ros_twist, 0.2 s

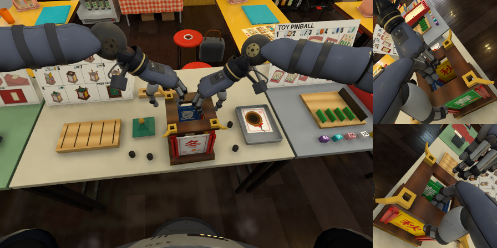R 494 -74 229, 0 0 -100, -14 99 0, 33, tips 16 23 124, 23 71 125, 7 71 125, -10 43 56, -22 42 51. L 477 57 283, 0 0 -100, -14 99 0, 52, tips 15 -13 124, 23 -80 125, 6 -80 125, -10 -40 66, -22 -39 60. Base. Head 0 56. Camera 121 0 693, 56 0 -83, 0 -100 0

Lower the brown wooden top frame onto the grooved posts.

right_twist: {linear: {x: 0.000, y: 0.000, z: 0.000}, angular: {x: 0.00, y: 0.00, z: 0.00}}
right_gripper: {position: 0.019}
right_thumb: {thumb_x: 0.000, thumb_y: 0.000, thumb_z: 0.000}
right_index: {index_x: 0.000, index_y: 0.006, index_z: 0.003}
right_middle: {middle_x: -0.006, middle_y: -0.006, middle_z: 0.002}
right_ring: {ring_x: 0.000, ring_y: 0.000, ring_z: 0.000}
right_little: {little_x: 0.000, little_y: 0.000, little_z: 0.000}
left_twist: {linear: {x: 0.005, y: -0.035, z: -0.093}, angular: {x: 0.00, y: 0.00, z: 0.00}}
left_gripper: {position: 0.052}
left_thumb: {thumb_x: 0.000, thumb_y: 0.000, thumb_z: 0.000}
left_index: {index_x: 0.000, index_y: 0.000, index_z: 0.000}
left_middle: {middle_x: 0.000, middle_y: 0.000, middle_z: 0.000}
left_ring: {ring_x: 0.000, ring_y: 0.000, ring_z: 0.000}
left_little: {little_x: 0.000, little_y: 0.000, little_z: 0.000}
cmd_vel: {linear: {x: 0.000, y: 0.000}, angular: {z: 0.00}}
head: {pan: 0.00, tilt: 0.00}
